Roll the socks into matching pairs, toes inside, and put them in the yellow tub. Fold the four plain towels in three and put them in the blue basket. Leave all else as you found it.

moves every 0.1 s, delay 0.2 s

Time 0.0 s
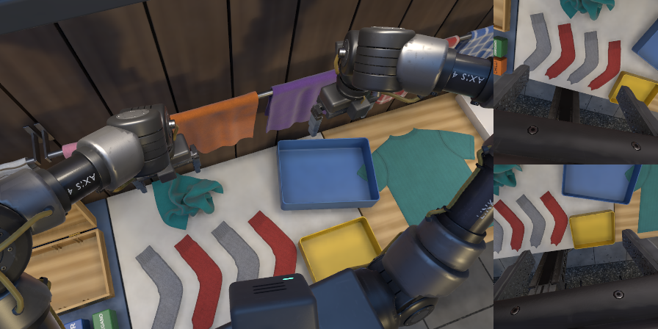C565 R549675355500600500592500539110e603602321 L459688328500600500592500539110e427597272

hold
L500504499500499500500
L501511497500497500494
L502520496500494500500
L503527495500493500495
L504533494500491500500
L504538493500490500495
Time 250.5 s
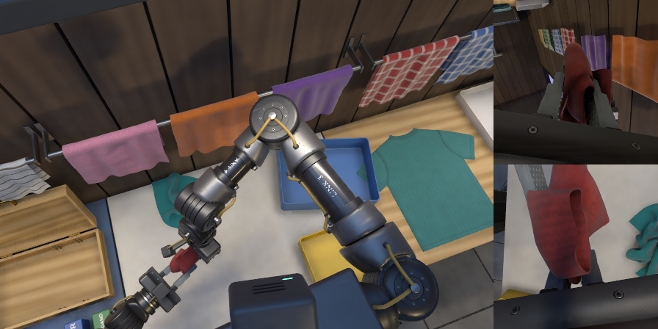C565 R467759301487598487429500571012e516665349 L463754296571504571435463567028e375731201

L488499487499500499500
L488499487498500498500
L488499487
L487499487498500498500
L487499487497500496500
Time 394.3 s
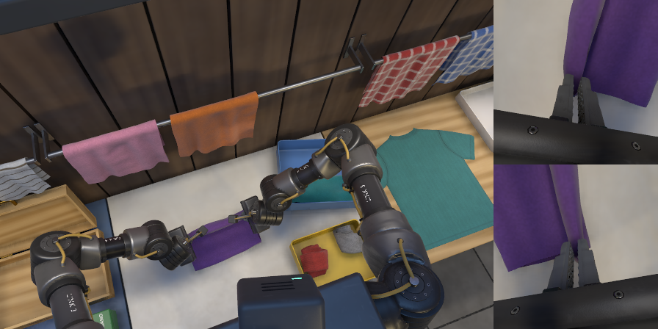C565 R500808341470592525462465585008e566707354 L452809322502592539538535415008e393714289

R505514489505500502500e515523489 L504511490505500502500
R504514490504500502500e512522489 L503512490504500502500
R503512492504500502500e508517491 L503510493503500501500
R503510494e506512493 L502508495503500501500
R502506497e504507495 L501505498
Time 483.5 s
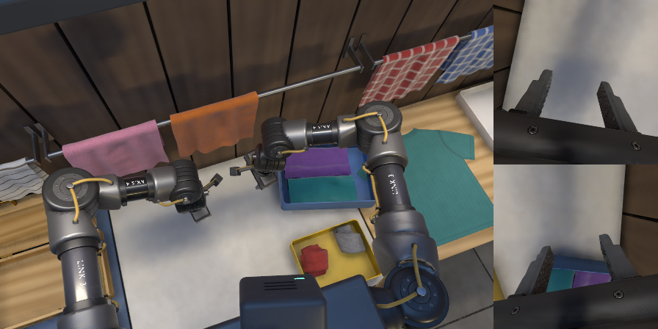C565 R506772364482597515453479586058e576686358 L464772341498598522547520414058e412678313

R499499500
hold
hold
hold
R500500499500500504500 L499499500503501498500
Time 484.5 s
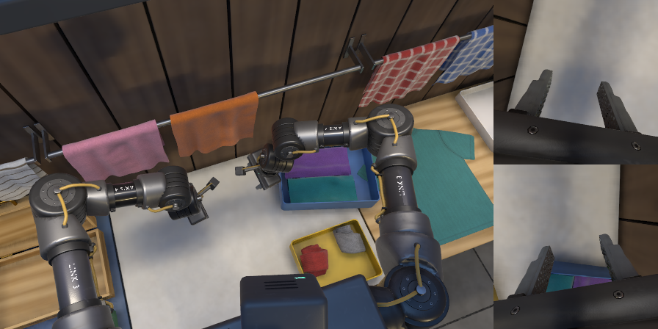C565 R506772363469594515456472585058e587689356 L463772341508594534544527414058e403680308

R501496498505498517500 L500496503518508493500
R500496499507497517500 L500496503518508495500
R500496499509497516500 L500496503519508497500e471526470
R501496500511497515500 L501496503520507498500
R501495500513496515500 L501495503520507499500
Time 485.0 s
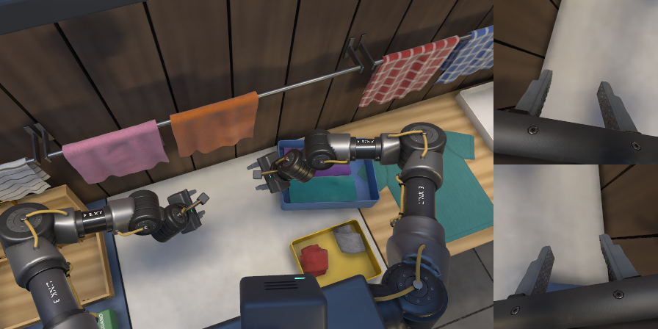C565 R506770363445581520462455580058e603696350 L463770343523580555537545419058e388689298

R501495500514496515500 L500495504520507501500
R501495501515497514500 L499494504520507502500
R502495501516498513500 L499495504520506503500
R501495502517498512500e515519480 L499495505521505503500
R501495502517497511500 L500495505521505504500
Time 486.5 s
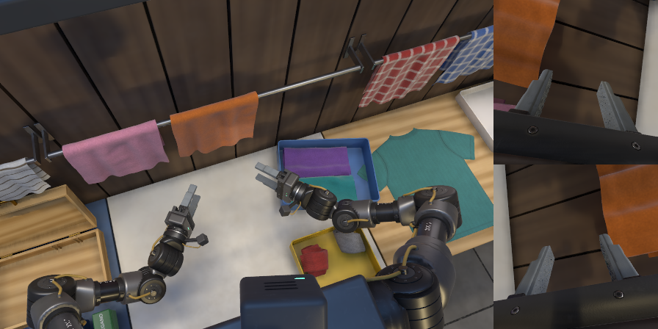C565 R509761366417504556498400505058e621729322 L462761350529504596502600495058e388733268

R499491512517508508500 L493491509519493505500
R499492513517509508500 L492490510518493505500e522521493
R499492513517509508500 L492490510518493504500e523522490
R499491513517509508500 L491490509518493504500e526522491
R499491513517508509500 L491490509518493504500e529521494
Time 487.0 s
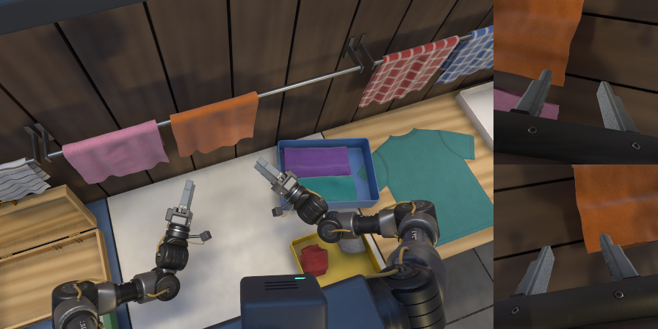C565 R508758371426478563510403478058e613738317 L459757354521478595493597523058e396741266

R499491514517508509500 L491490510518492504500e531519496
R499492513515508508500 L492492509517493503500e532518497
R499493511513507507500 L493493507514494502500e530515499
R500496506508504505500 L496496504509496502500e520509499
R500498502503502502500
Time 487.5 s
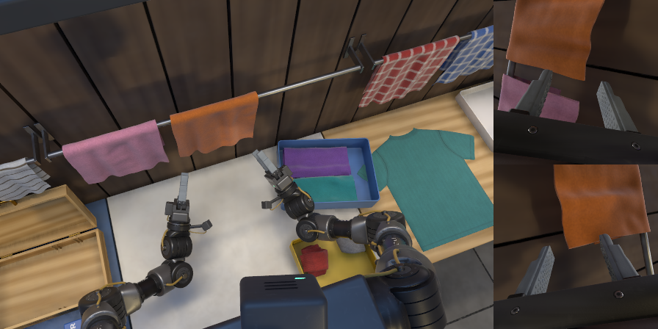C565 R508753378440449562518416448058e593750313 L454752359511449585482584552058e413752263

hold
hold
hold
R496497503 L500497505
R493494507 L501493510e501499503
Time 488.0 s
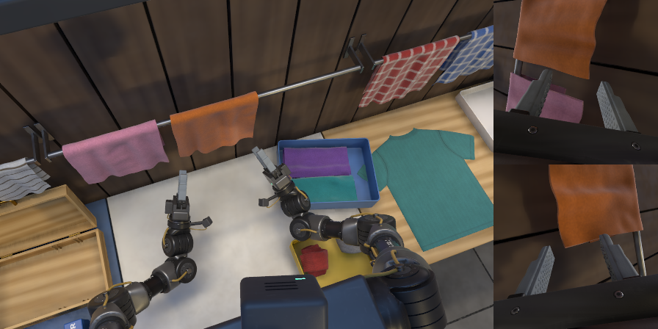C565 R508753379442446561519418446058e590751312 L454752359510447584481582554058e415753263

R489490512 L502489516e503498505
R486489515 L502488519e503497508
R485488515 L502487521
R486488515 L502488520
R488490512 L502490516
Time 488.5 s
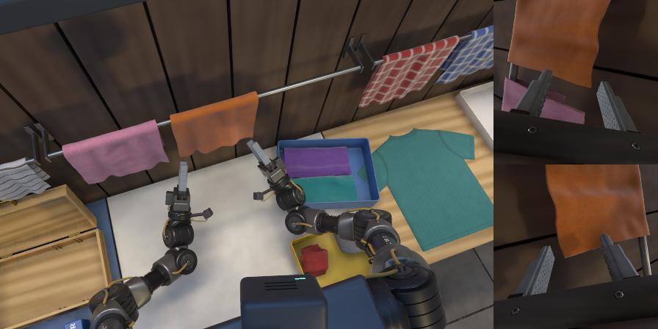C565 R503749384442446561519418446058e587750315 L455747366510447584481582554058e416752265

R492493508 L502492511
R496496503
hold
L500500500
hold
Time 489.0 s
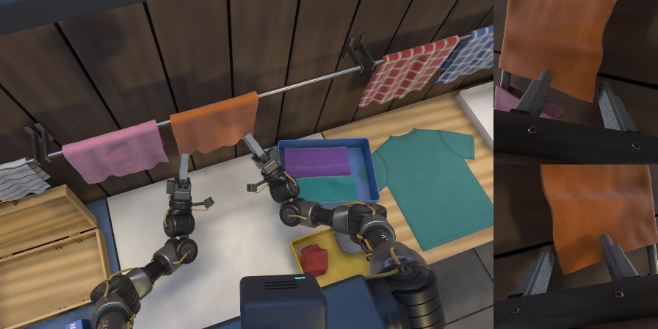C565 R499745388442446561519418446058e584748319 L455744372510447584481582554058e418750270

R500500500500500500495 L500500500500500500496
hold
R500500500
L500500500500500500506
R500500500500500500490 L500500500500500500490
hold
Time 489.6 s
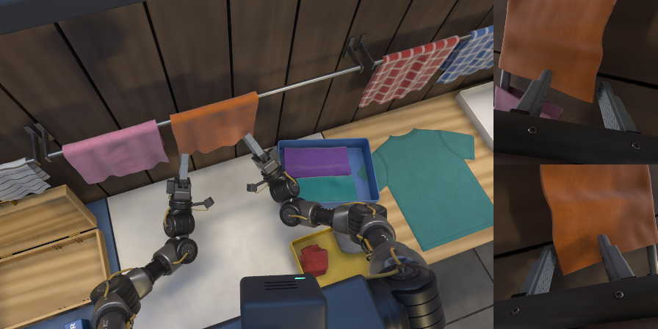C565 R499745388442446561519418446053e584748319 L455744372510447584481582554058e418750270

L500499500500500500495
hold
hold
hold
R500500500500500500490 L500500500500500500490
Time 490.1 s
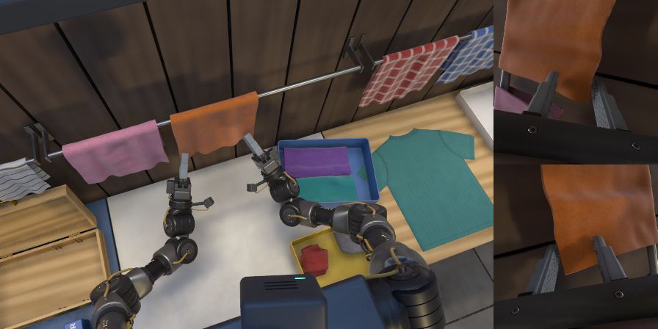C565 R499745388442446561519418446043e584748319 L455744372510447584481582554043e418750270

R500500500500500500490 L500500500500500500490
R500500500500500500490 L500500500500500500495
R500500500500500500496
hold
hold
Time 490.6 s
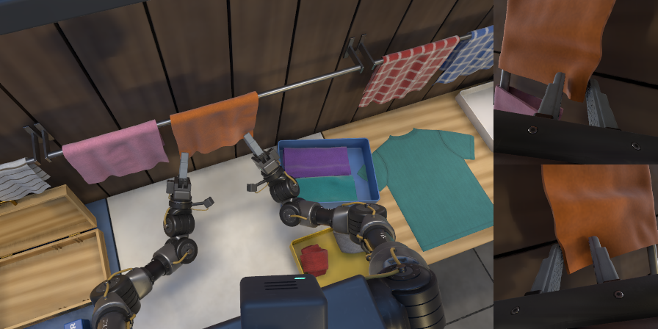C565 R499745388442446561519418446029e584748319 L455744372510447584481582554028e418750270

R500499500500500500486 L500500499500500500490
L500500499500500500490
L500500500500500500497
hold
L500500500500500500496
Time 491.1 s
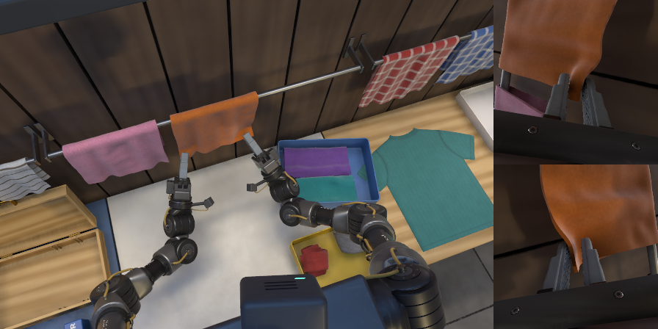C565 R499745388442446561519418446015e584748319 L455744372510447584481582554018e417750270

hold
hold
hold
R500500499500500500492 L500500500500500500493
hold
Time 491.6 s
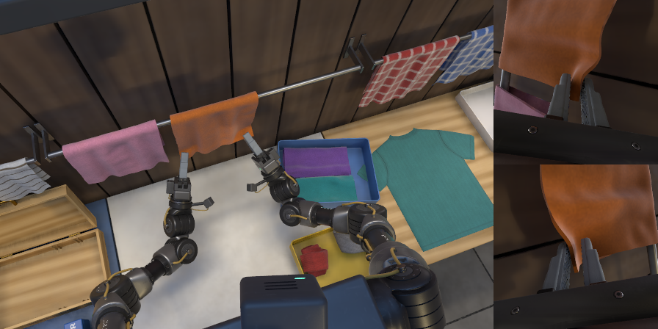C565 R499745388442446561519418446015e584748319 L455744372510447584481582554014e418750270

hold
R500500500
R500500500500500500497 L500499500500500500497
hold
hold
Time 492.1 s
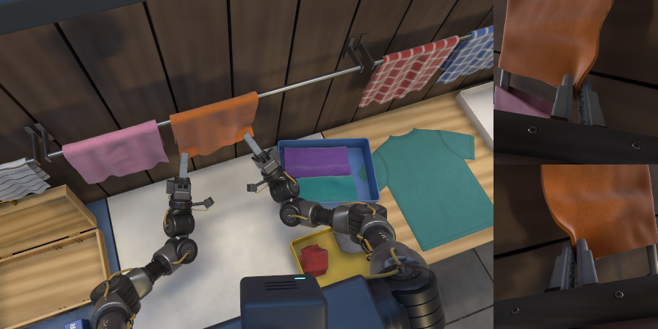C565 R499745388442446561519418446003e584748319 L455744372510447584481582554006e418750270

R500500500
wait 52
R502496494 L502497494
R505493488499499499500 L504494488499501500500
R508489481499498498500 L507491481498502500500
R510485476499497498500 L508488476498502500500
R512482472499497498500 L509485472498502501500
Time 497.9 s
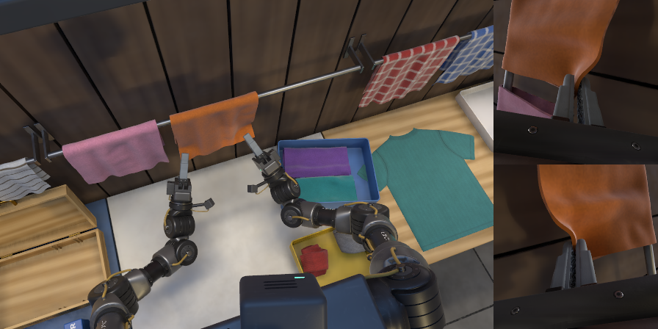C565 R500744386442447562519418446003e587748319 L456742370511447584481582554006e415750269

R513482471499497498500 L510484471498502501500
R512482471499497498500 L510484471498502501500e480494490
R511483471499497498500 L510485471497503501500
R511484472499496498500 L509485472498503501500
R511485473500496498500 L509485473498503501500
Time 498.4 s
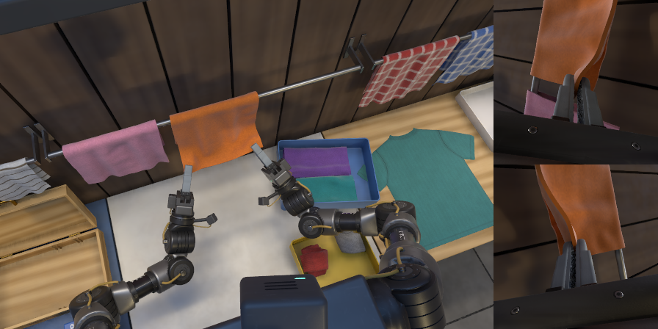C565 R506735372437451560518415450003e606741318 L461735355515452586482584550006e403748262

R511485473500496497500 L509485473498504502500
R511485472500495497500 L510485472498505503500
R511485472500495497500 L509486471499505502500e485494491
R511486473500495497500 L509486472499505502500
R510488475500495498500e520485499 L508487474499505502500
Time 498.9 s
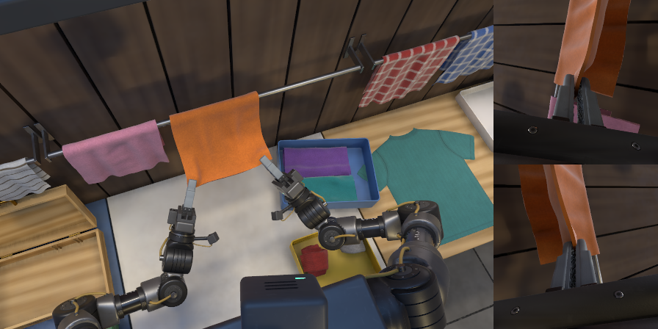C565 R511728359431455557517414452003e616737317 L465728343521456587482586548006e397746257

R509489477500495498500 L508488476499505502500
R508490478500496498500 L507490478499504502500
R507491479500496498500 L507492479498504502500
R507492480500496498500 L506493479498503501500
R507493480500497498500 L506492480499503501500
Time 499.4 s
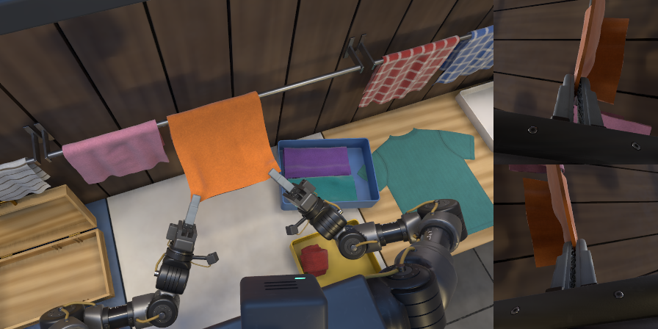C565 R516722346425458551517413453003e627729315 L470722329530460586483587547006e391744252

R507494481499497498500 L506493481499503501500e495498494
R506494482499497498500 L505494482499503501500
R505495484500497498500 L505494483499503501500
R505495486500497499500 L504495485499503501500
R504496489500498499500 L503496488
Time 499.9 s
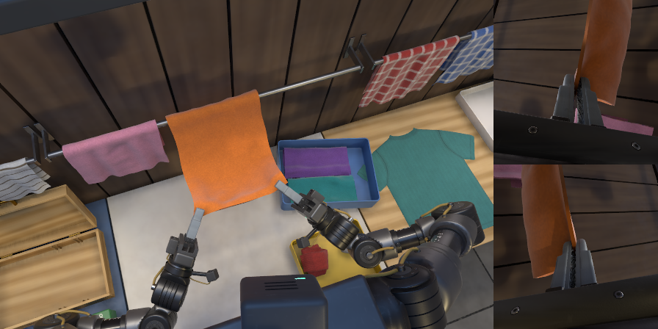C565 R519718336420462547516412455003e633725312 L473718319535463586484588545006e389743248

R503497491 L502497492500501500500
R501498495500499499500 L501498495500501500500
hold
R500500500
hold
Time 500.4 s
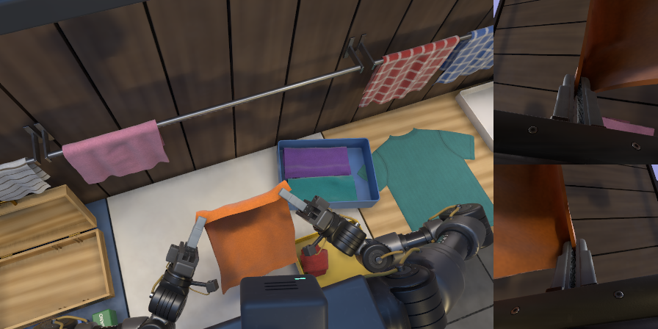C565 R521717332419463545516412455003e635723310 L474717315537464585484588544006e388743246

L500500500
hold
hold
hold
L500500500
